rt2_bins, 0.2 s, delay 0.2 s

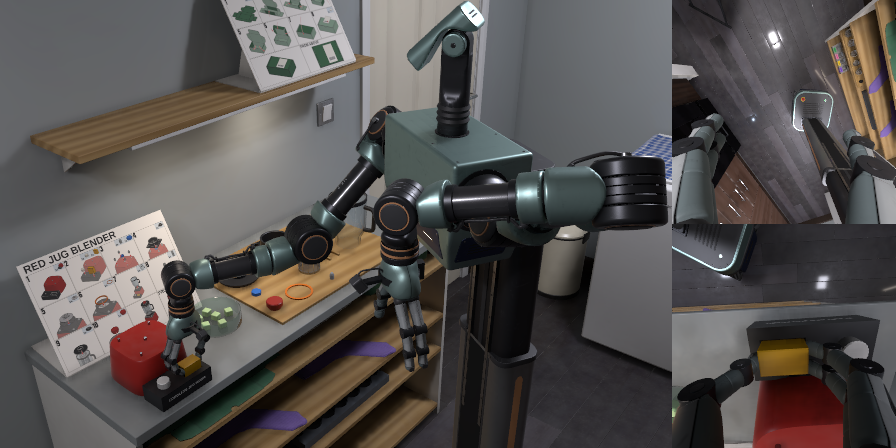R 603 -222 65, 1 0 -100, 87 49 1, 43, tips 0 -30 144, 12 29 146, -12 29 146. L 308 329 446, 0 0 -100, 0 -100 0, 126, tips 0 75 145, 12 -74 147, -12 -74 147. Base. Camera 724 1210 1158, -30 -84 -46, -94 34 -2

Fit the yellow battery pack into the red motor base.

0 128 128 137 128 128 128 197 128 103 143 128 149 138 128 148 137 129 128 128 128 128 128 0 128 128 128 128 128 128 128 128 128 128 128 128
